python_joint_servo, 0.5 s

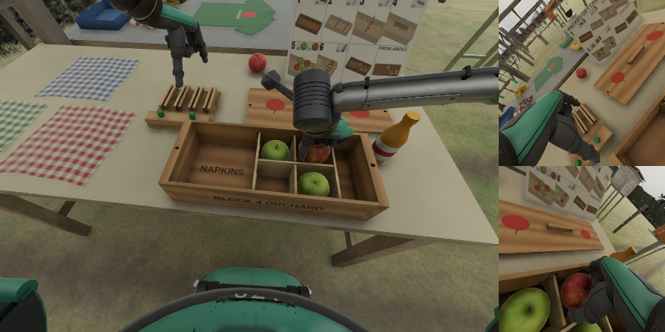R joints 106 39 -107 124 61 -102 133, 440 -136 87, 1 0 -100, 66 -75 0, 45, tips 14 5 125, 16 86 126, 6 45 62, -10 43 56, -22 42 51. L joints 105 55 -86 105 77 -67 34, 559 158 209, -1 0 -100, -94 35 1, 65, tips 15 7 124, 15 -101 125, 6 -44 74, -10 -40 66, -22 -39 59. Torso joints 233. Base. Head 3 49. Camera 135 4 451, 55 3 -83, 5 -100 -1
right.servo_j([1.847, 0.681, -1.860, 2.156, 1.068, -1.782, 2.314])
right.gripper.move(0.045)
right.move_thumb(0.014, 0.005, 0.125)
right.move_index(0.016, 0.086, 0.126)
right.move_middle(0.006, 0.045, 0.062)
right.move_ring(-0.010, 0.043, 0.056)
right.move_little(-0.022, 0.042, 0.051)
left.servo_j([1.825, 0.953, -1.499, 1.836, 1.343, -1.168, 0.585])
left.gripper.move(0.065)
left.move_thumb(0.015, 0.007, 0.124)
left.move_index(0.015, -0.101, 0.125)
left.move_middle(0.006, -0.044, 0.074)
left.move_ring(-0.010, -0.040, 0.066)
left.move_little(-0.022, -0.039, 0.059)
torso.move(0.233)
base.move(0.000, 0.000, 0.000)
head.move(0.051, 0.849)

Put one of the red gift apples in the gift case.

right.servo_j([1.823, 0.677, -1.877, 2.148, 1.039, -1.768, 2.325])
right.gripper.move(0.030)
right.move_thumb(0.015, 0.022, 0.124)
right.move_index(0.016, 0.070, 0.125)
right.move_middle(0.006, 0.045, 0.063)
right.move_little(-0.022, 0.042, 0.050)
left.move_thumb(0.015, 0.007, 0.125)
left.move_middle(0.006, -0.044, 0.073)
left.move_little(-0.021, -0.039, 0.059)
